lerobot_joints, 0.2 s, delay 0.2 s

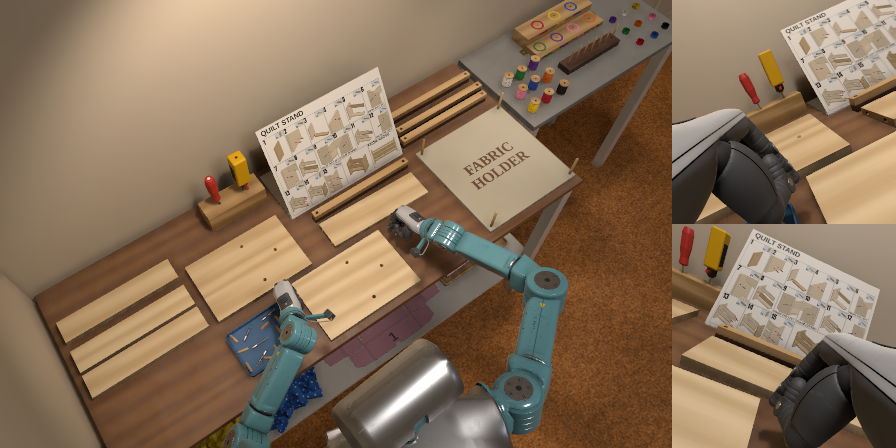R joints 79 48 -88 77 -117 18 -136, 675 -238 883, 24 38 -89, 95 7 29, 0, tips 21 44 80, 17 48 125, 6 44 75. L joints 37 17 -43 107 -10 -72 70, 587 85 884, 41 -25 -88, -90 -29 -34, 0, tips 22 -44 81, 17 -47 124, 6 -44 74. Torso joints 276. Base. Camera -104 177 2397, 48 -16 -86, -34 -94 -2
{"right_j1.pos": 79.2, "right_j2.pos": 47.8, "right_j3.pos": -88.3, "right_j4.pos": 77.2, "right_j5.pos": -117.5, "right_j6.pos": 18.1, "right_j7.pos": -135.9, "right_grip.pos": 0, "right_thumb_x.pos": 21.2, "right_thumb_y.pos": 44.5, "right_thumb_z.pos": 80.5, "right_index_x.pos": 17.1, "right_index_y.pos": 48.2, "right_index_z.pos": 124.6, "right_middle_x.pos": 6.2, "right_middle_y.pos": 43.7, "right_middle_z.pos": 74.7, "left_j1.pos": 36.8, "left_j2.pos": 17.1, "left_j3.pos": -42.8, "left_j4.pos": 106.9, "left_j5.pos": -9.8, "left_j6.pos": -71.7, "left_j7.pos": 69.8, "left_grip.pos": 0, "left_thumb_x.pos": 21.5, "left_thumb_y.pos": -43.7, "left_thumb_z.pos": 80.6, "left_index_x.pos": 17.4, "left_index_y.pos": -46.7, "left_index_z.pos": 124.1, "left_middle_x.pos": 5.9, "left_middle_y.pos": -43.6, "left_middle_z.pos": 74.1, "t1.pos": 275.6, "forward.pos": 0.0, "left.pos": 0.0, "turn_left.pos": 0.0}

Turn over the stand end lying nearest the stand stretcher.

{"right_j1.pos": 75.4, "right_j2.pos": 45.9, "right_j3.pos": -87.6, "right_j4.pos": 73.9, "right_j5.pos": -121.1, "right_j6.pos": 15.2, "right_j7.pos": -134.2, "right_grip.pos": 0, "right_thumb_x.pos": 21.4, "right_thumb_y.pos": 44.6, "right_thumb_z.pos": 80.1, "right_index_x.pos": 17.1, "right_index_y.pos": 48.4, "right_index_z.pos": 125.0, "right_middle_x.pos": 6.3, "right_middle_y.pos": 43.5, "right_middle_z.pos": 74.9, "left_j1.pos": 35.2, "left_j2.pos": 17.3, "left_j3.pos": -44.1, "left_j4.pos": 102.8, "left_j5.pos": -12.1, "left_j6.pos": -66.8, "left_j7.pos": 72.4, "left_grip.pos": 0, "left_thumb_x.pos": 21.4, "left_thumb_y.pos": -43.7, "left_thumb_z.pos": 80.6, "left_index_x.pos": 17.1, "left_index_y.pos": -48.3, "left_index_z.pos": 124.9, "left_middle_x.pos": 5.8, "left_middle_y.pos": -43.4, "left_middle_z.pos": 73.9, "t1.pos": 275.8, "forward.pos": 0.0, "left.pos": 0.0, "turn_left.pos": 0.0}
